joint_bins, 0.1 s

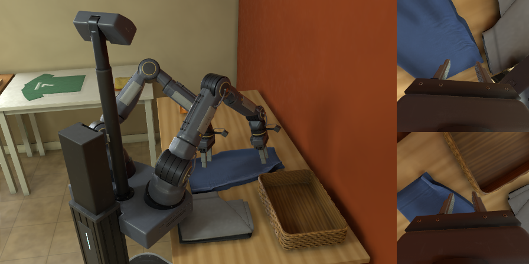R joints -16 48 -32 84 -17 48 75, 547 -317 127, 2 -28 -96, -94 -33 8, 42. L joints -23 58 24 93 -33 52 -7, 376 -114 120, -13 -12 -98, -94 -30 16, 61. Torso joints 537. Base. Camera -746 -989 1111, 67 55 -50, 62 -78 -3

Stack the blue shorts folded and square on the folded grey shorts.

127 125 126 131 132 128 136 140 134 127 129 123 125 135 111 141 128 128 128 128
